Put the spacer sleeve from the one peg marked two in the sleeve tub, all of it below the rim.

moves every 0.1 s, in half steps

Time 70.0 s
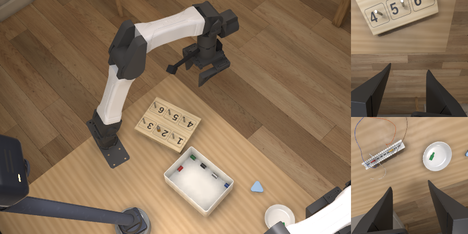C562 R575774307497600499448499586075 L498776434498600498448500586075

L500500500500500500495
L492500491
L479500478500500500489
L460500457
L450498435501500498488
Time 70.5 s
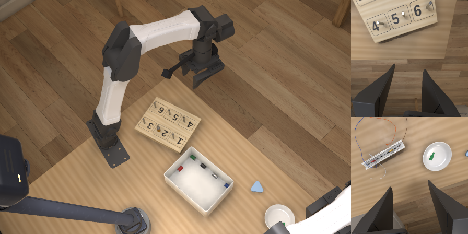C562 R575774307497600499448499586075 L493777428498600498448500586049

L440498419
L431498411503500497488
L423502408
L424508406
L432514415
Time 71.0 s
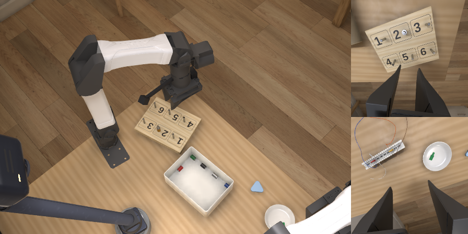C562 R575774307497600499448499586075 L477777407499600499449500586035

L439520429501500498500
L451522444
L462524458
L478518474
L489510488
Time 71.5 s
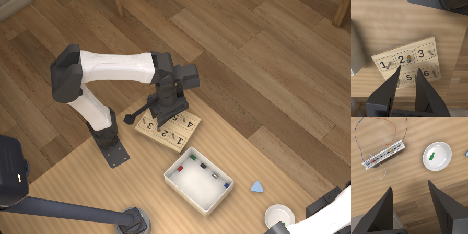C562 R575774307497600499448499586075 L469781396500600499449501586035

hold
hold
L498518499
L497536497503500500500
L495550496
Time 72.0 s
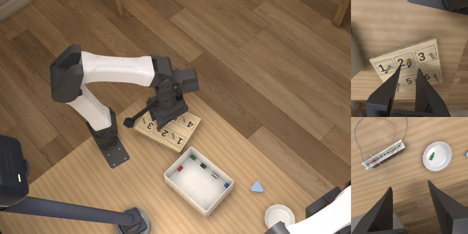C562 R575774307497600499448499586075 L468786396500600500449500586035

L498552496
L500546497
L499536502
hold
L497510500
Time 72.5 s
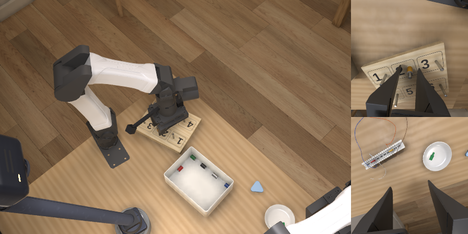C562 R575774307497600499448499586075 L468793395500600500449500586035

hold
hold
L497502503502500501465
hold
L498504499500500500500
hold
